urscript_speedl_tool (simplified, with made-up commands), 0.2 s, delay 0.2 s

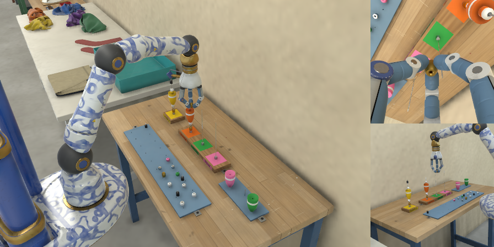R -13 747 1223, -1 100 0, 83 1 56, 9, tips 0 -13 146, 10 5 146, -12 7 146. Base. Camera 979, -3 57 82, 100 5 0

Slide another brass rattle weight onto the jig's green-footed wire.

speedl(in_tool([-0.022, 0.026, -0.002, 0.01, 0.01, -0.16]), a=5)
rq_move(255)
set_thumb([0.000, 0.000, 0.000])
set_index([0.000, 0.000, 0.000])
set_middle([0.000, 0.000, 0.000])
set_base([0.000, 0.000, 0.00])
